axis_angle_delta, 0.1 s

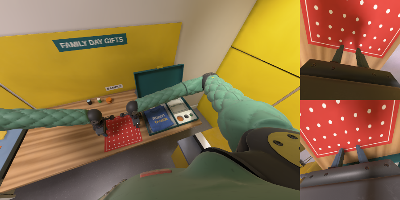R 524 -42 25, 0 0 -100, 100 -2 0, 37. L 529 185 25, 0 -1 -100, -100 2 0, 38. Base. Head -18 48. Camera 138 -23 724, 63 -21 -75, -31 -95 0

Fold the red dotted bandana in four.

right position: 0.0 0.0 -1.0
left position: 0.0 0.0 -1.0
base: 0.0 0.0 0.0
